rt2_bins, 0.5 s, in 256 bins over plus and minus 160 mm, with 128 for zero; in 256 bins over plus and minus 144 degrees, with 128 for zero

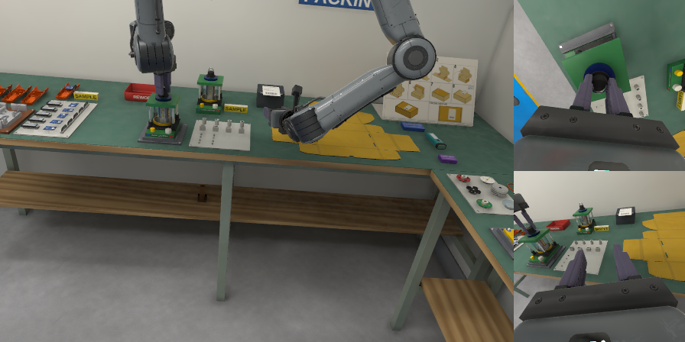R 158 -125 1000, 94 26 -21, 27 -96 0, 48. L 359 265 967, 0 0 -100, 86 -52 0, 26. Base. Camera -1055 -10 1501, 86 -5 -51, -1 -100 9

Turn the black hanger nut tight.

0 128 128 128 128 128 128 124 128 128 127 128 128 72 255 128 128 128
